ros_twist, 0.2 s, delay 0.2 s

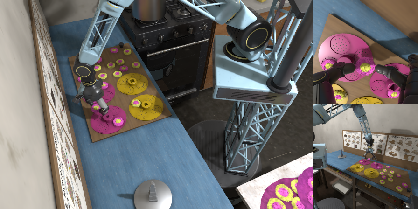R 711 206 63, 3 -2 -100, 86 -50 4, 48, tips 0 -38 160, 30 113 166, 0 34 161, -30 113 166. Base. Camera 294 915 947, 11 -66 -75, -99 -15 -1

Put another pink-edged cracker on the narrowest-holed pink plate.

twist: {linear: {x: -0.069, y: 0.112, z: -0.024}, angular: {x: 0.00, y: -0.01, z: 0.02}}
gripper: {position: 0.033}
thumb: {thumb_x: 0.000, thumb_y: 0.000, thumb_z: 0.000}
index: {index_x: 0.000, index_y: 0.000, index_z: 0.000}
middle: {middle_x: 0.000, middle_y: 0.000, middle_z: 0.000}
ring: {ring_x: 0.000, ring_y: 0.000, ring_z: 0.000}
cmd_vel: {linear: {x: 0.000, y: 0.000}, angular: {z: 0.00}}
